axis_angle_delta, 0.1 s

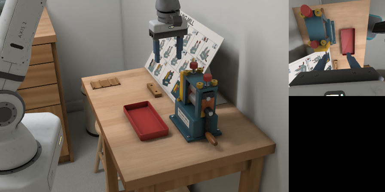R 523 261 1093, 0 0 -100, -96 -27 0, 64. Base. Camera 396 -794 1551, 4 87 -49, 100 -6 -3

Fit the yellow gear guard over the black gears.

position: -4.3 -2.2 1.5; rotation: -0.35 0.92 -0.19 0.3
base: 0.0 0.0 0.0
